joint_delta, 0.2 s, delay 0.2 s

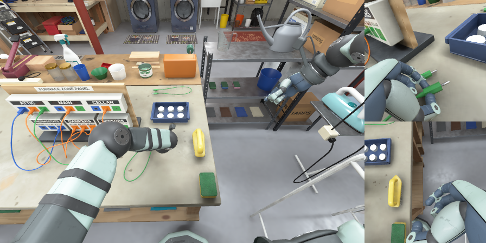R joints 167 43 4 92 34 -60 14, 461 -333 350, -19 80 -57, 59 -37 -72, 20, tips 14 17 91, 14 62 92, 5 37 62, -8 34 55. L joints 95 -14 34 69 56 22 73, 612 45 14, 47 -27 -84, -51 -86 0, 4, tips 15 -27 90, 16 -47 92, 5 -38 53, -8 -36 47. Torso joints 824. Base. Head -8 49. Camera 132 -14 675, 65 -10 -75, -15 -99 0

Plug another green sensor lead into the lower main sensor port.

R500500500500500500500501t500500500i500500500m500500500r500500501 L517504507516506497503496t501495498i501504498m500500500r500501500 B500500500
